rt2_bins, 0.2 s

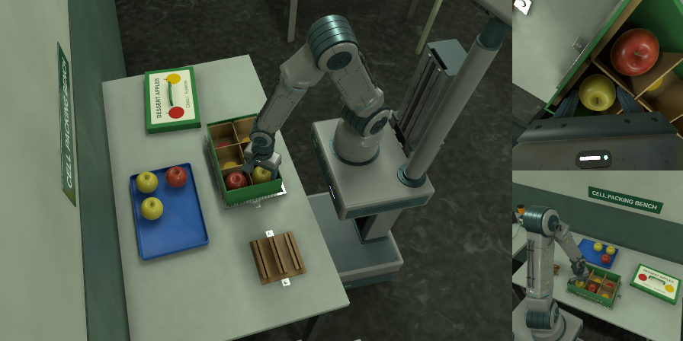R 376 17 55, 0 0 -100, 76 -64 0, 72. Base. Camera 552 748 1205, -12 -54 -83, -98 20 0

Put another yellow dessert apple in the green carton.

0 128 127 139 128 128 128 88 128 128 128
